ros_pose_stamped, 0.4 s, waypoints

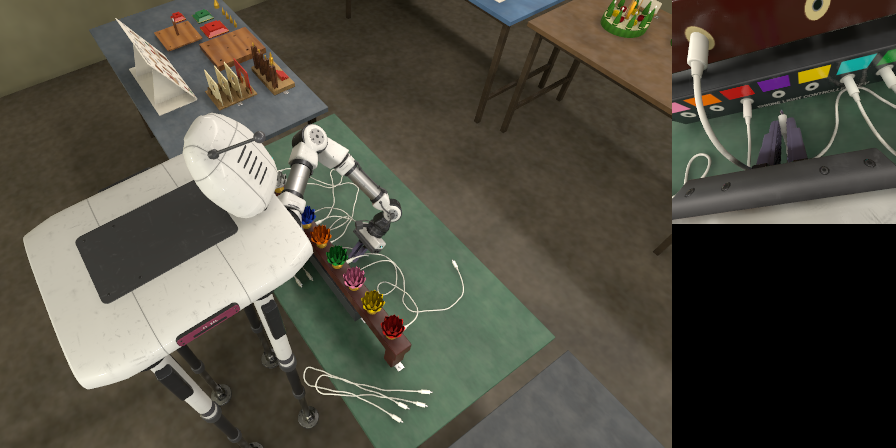R 503 7 839, -70 2 -72, 2 100 0, 9. Base. Camera -5 -652 2248, 32 47 -82, 82 -58 -2
pose: {position: {x: 0.5027, y: 0.0075, z: 0.8388}, orientation: {x: -0.011, y: -0.926, z: -0.004, w: 0.377}}
gripper: {position: 0.0094}
base: {forward: 0.0000, left: 0.0000, turn_left: 0.000}

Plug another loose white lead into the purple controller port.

pose: {position: {x: 0.4865, y: 0.0081, z: 0.8435}, orientation: {x: -0.011, y: -0.929, z: -0.003, w: 0.369}}
gripper: {position: 0.0002}
base: {forward: 0.0000, left: 0.0003, turn_left: 0.000}
